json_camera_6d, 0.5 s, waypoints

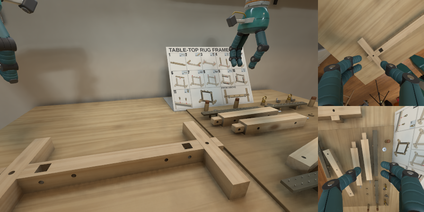R 279 -142 456, 0 93 38, -22 -37 90, 45, tips 0 -31 145, 12 30 147, -12 30 146. L -273 -59 243, 1 93 36, 88 17 -44, 43, tips 0 31 145, 12 -29 146, -12 -29 146. Base. Head -13 22. Camera 258, 0 -92 -38
{"right": {"position": [0.279, -0.142, 0.456], "rotation": [-0.976, 0.086, -0.200, -0.218, -0.367, 0.904], "gripper": 0.045, "thumb": [0.000, -0.031, 0.145], "index": [0.012, 0.030, 0.147], "middle": [-0.012, 0.030, 0.146]}, "left": {"position": [-0.273, -0.059, 0.243], "rotation": [0.474, -0.322, 0.819, 0.880, 0.167, -0.444], "gripper": 0.043, "thumb": [0.000, 0.031, 0.145], "index": [0.012, -0.029, 0.146], "middle": [-0.012, -0.029, 0.146]}, "base": [0.000, 0.000, 0.000], "head": [-0.220, 0.390]}

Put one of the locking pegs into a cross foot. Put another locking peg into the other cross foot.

{"right": {"position": [0.279, -0.141, 0.456], "rotation": [-0.976, 0.087, -0.198, -0.216, -0.367, 0.905], "gripper": 0.045, "thumb": [0.000, -0.032, 0.145], "index": [0.012, 0.030, 0.147], "middle": [-0.012, 0.030, 0.147]}, "left": {"position": [-0.273, -0.059, 0.244], "rotation": [0.474, -0.323, 0.819, 0.881, 0.166, -0.444], "gripper": 0.042, "thumb": [0.000, 0.030, 0.145], "index": [0.012, -0.029, 0.146], "middle": [-0.012, -0.029, 0.146]}, "base": [0.001, -0.018, -0.007], "head": [-0.220, 0.390]}
